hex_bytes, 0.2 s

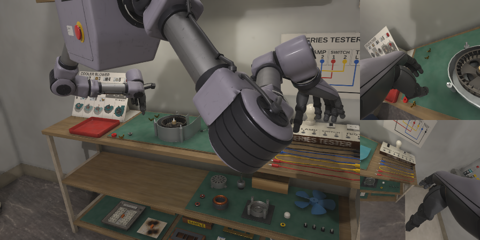R 323 333 722, 0 100 0, 82 0 57, 96, tips 15 -12 123, 26 105 124, 5 106 125, -16 106 122, -40 102 103. L -229 517 1408, 1 100 0, 13 0 -99, 38, tips 15 -21 125, 23 -74 125, 5 -73 126, -11 -40 66, -27 -38 59. Base. Camera 667, -3 38 92, 100 8 0

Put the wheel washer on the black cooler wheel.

8008008008008008000008008008008008008008008008008008008008008008006097908EE7FA7EB7409B7800800800800800800800800800800800800800800800800800800
